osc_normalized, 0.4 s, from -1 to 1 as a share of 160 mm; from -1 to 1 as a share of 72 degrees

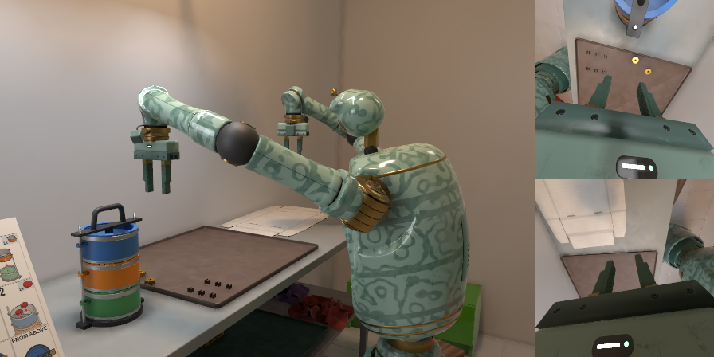R 464 -355 308, -1 0 -100, -100 -1 1, 36. L 611 305 272, -1 1 -100, 99 -16 -1, 45. Base. Camera -50 1270 462, 35 -93 -14, -93 -35 1

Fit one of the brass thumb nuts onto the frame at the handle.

[0.000, 0.000, 0.000, 0.000, 0.000, 0.000, 0.35, 0.167, -0.071, -0.483, 0.002, -0.005, -0.007, 0.17, 0.000, 0.000, 0.000]
